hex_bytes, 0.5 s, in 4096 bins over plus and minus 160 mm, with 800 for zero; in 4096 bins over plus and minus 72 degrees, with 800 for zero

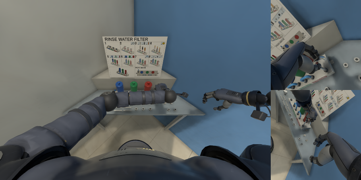R 417 457 220, 0 100 0, -61 0 79, 41, tips 15 19 124, 23 74 125, 6 75 125, -10 40 66, -21 39 60. L 193 579 380, 0 99 17, -1 17 -99, 24, tips 14 -27 124, 24 -67 125, 6 -66 126, -10 -39 62, -22 -39 57. Base. Head 0 55. Camera 737, 0 82 57, 100 0 0

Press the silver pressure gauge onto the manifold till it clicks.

80080080080080080092F8008008008008008008008008008008008008008008007F17E97868008008008EB80B8988007F47728008007677F48008048298047FE819800800800800800
